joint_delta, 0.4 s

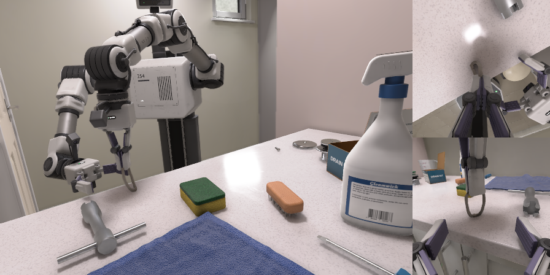R joints 98 -17 61 120 -72 32, 707 117 25, 31 95 1, 95 -31 0, 96. L joints 119 -8 53 4 -65 -162, 713 162 71, 0 0 -100, 21 -98 0, 0. Torso joints 641. Camera 1187 478 262, -94 -23 -26, -22 97 -6

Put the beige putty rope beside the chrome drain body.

R499500499500501501500 L528513518496487489500
